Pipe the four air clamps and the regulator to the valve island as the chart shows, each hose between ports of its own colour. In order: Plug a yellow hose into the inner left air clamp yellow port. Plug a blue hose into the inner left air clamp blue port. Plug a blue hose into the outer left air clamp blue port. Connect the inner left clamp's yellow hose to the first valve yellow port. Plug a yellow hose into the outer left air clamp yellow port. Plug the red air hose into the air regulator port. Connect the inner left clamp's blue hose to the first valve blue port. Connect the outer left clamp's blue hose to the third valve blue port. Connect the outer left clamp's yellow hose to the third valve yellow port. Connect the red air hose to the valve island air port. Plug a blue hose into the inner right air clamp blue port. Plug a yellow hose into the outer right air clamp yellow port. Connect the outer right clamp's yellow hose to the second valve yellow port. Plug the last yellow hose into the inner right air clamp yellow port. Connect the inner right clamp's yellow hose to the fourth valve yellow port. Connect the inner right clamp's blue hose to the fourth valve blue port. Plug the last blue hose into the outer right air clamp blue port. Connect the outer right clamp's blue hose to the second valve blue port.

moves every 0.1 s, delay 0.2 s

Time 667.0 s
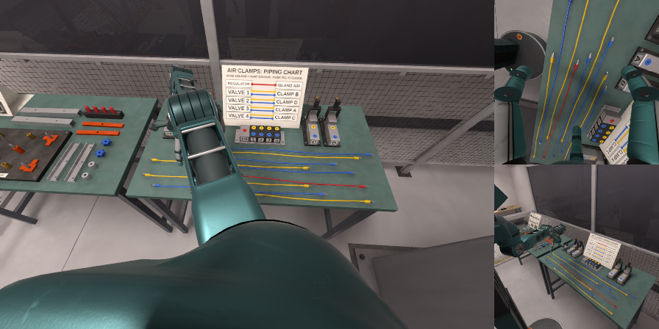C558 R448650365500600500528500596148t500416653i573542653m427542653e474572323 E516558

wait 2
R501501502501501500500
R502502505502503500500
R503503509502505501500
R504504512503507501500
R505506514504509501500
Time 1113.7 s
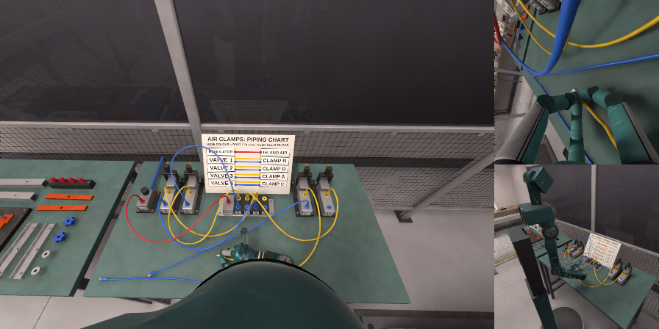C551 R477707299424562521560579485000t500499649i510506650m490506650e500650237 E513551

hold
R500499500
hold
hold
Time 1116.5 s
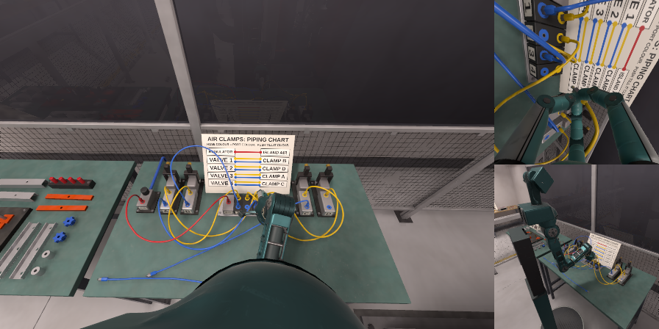C551 R522677351504565576526426562000t500500649i510506650m490506650e508649258 E513551

R500528517491488490500t500519486i471484477m528484477
R500526510494493494500t500525480i466480468m534480468
R499520504497497497500
R500514501499499499500
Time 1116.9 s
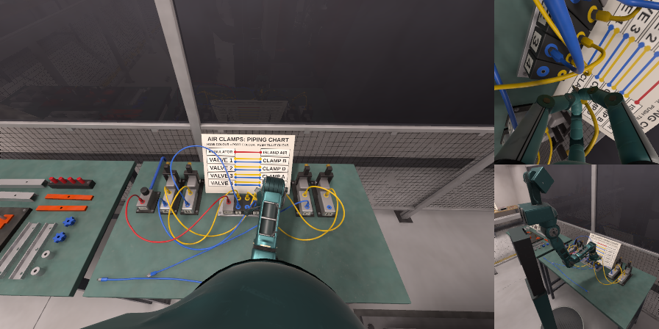C551 R522689358501575567501433575000t500500649i510506650m490506650e509646269 E513551

R500507499
R500502499t500522482
hold
hold
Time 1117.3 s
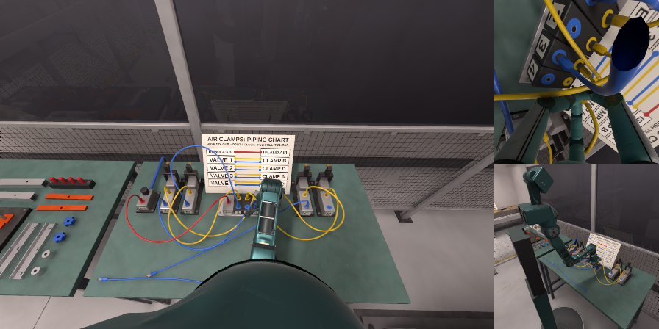C551 R522693359501575566499434575000t500501648i510506651m490506650e509646269 E513551

hold
hold
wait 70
R500502500501499498500
R501504500502497497500
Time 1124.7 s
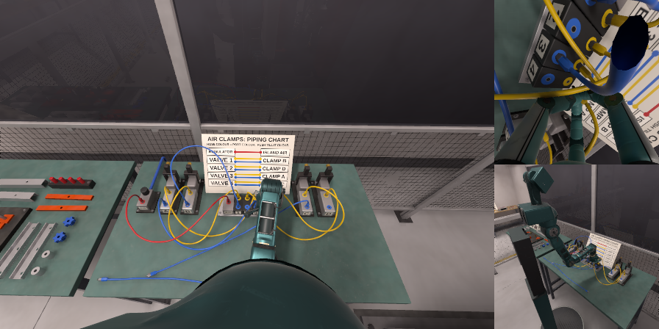C551 R522693359502575566499434575000t500501648i510506651m490506651e509645269 E513551

R501506499503496496500
R500508499504496496500
R500509499503497497500
R500508499
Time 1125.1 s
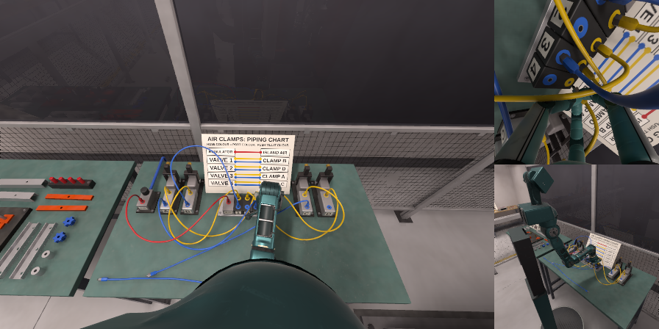C551 R522696359502572570491431572000t500501648i510506651m490506651e508646267 E513551

R500508500
R500508500
R500509500500500500500
R500509500
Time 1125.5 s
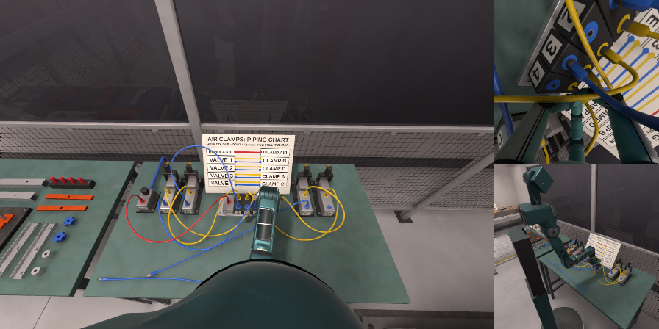C551 R522698359502571571491430571000t500501648i510506651m490506651e508647266 E513551

hold
hold
hold
hold
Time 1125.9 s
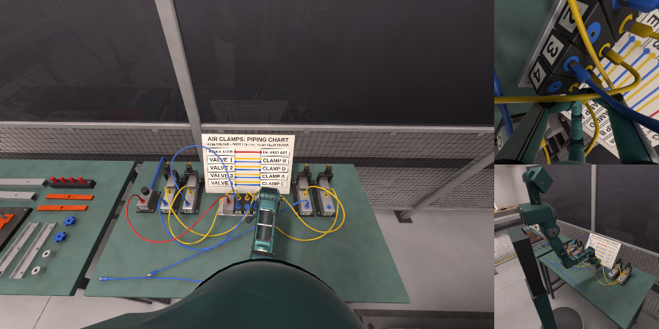C551 R522698360502570571490429570000t500501647i510506651m490506651e508647266 E513551

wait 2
R500504500t500518486i468482472m531482472
R500501500498500500500t500503496i482489487m518490487
R500500502496501500500t500486504i500500499m500500499
R500499503493502501500t500479505i507504502m493504502
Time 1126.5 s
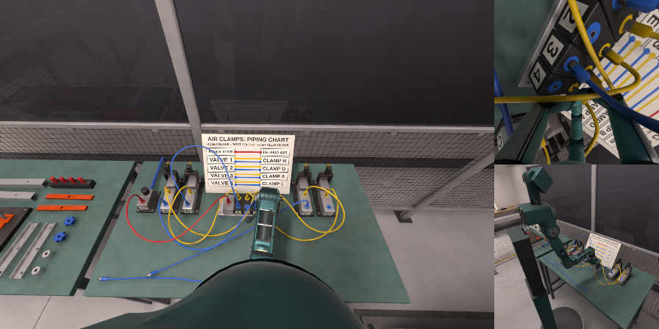C551 R522698359502570571491429570000t500501647i510506651m490506651e508647266 E513551

R499498505489503502500i508505502m492505502
R499496507485504503500i509505503m491505503
R499494508484504503500i507504502m493504502
R500493508485504503500
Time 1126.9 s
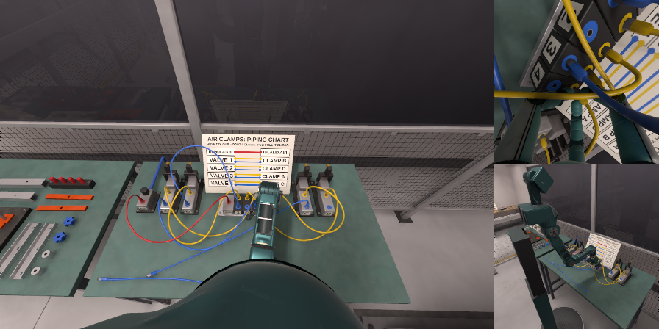C551 R522698360502579562494439579020t500482652i515509652m484509652e509643276 E513551

R500494507488503503500
R500495506492503502500i505503501
R500496505496502501500m500500501
Rm501500500
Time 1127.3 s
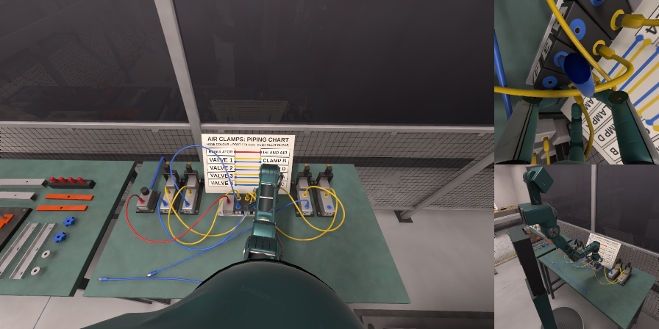C551 R522697361501590543501457590025t500480652i516509652m480512653e511637287 E513551

hold
Rm502499499
Ri506504502
Rm502499499
hold
Ri507504503
